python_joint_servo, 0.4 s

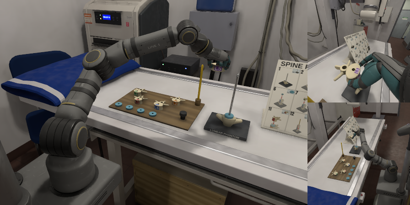R joints -20 59 -102 77 79 59 31, 566 -301 262, 62 6 -78, 9 -100 0, 29, tips 13 11 104, 12 67 105, 5 38 53. Torso joints 404. Base. Camera -239 -436 515, 78 41 -47, 47 -88 1
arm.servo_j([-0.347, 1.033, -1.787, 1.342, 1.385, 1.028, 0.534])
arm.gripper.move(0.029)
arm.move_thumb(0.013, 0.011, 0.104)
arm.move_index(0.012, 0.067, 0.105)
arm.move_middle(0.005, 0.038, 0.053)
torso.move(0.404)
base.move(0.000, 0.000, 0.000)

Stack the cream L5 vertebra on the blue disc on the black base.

arm.servo_j([-0.062, 0.981, -1.677, 1.118, 1.390, 1.054, 0.527])
arm.gripper.move(0.014)
arm.move_thumb(0.014, 0.028, 0.102)
arm.move_index(0.014, 0.049, 0.103)
arm.move_middle(0.005, 0.037, 0.053)
